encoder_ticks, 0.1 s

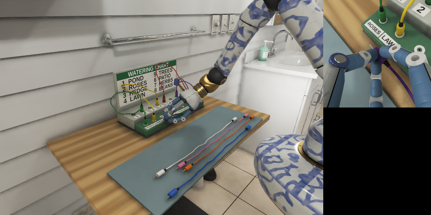R joints 3 38 6 116 90 43 -14, 539 204 69, 28 74 -61, 54 -65 -54, 7, tips 0 -8 144, 13 5 146, -12 5 146. Torso joints 516. Base. Camera -53 631 446, 76 -50 -42, -56 -83 -1
2079,2481,2121,3373,3067,2536,1887,7,0,-8,144,13,5,146,-12,5,146,516,0,0,2048

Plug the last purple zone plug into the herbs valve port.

2079,2481,2121,3374,3067,2536,1887,0,0,-8,145,6,4,144,-6,4,143,516,0,0,2048
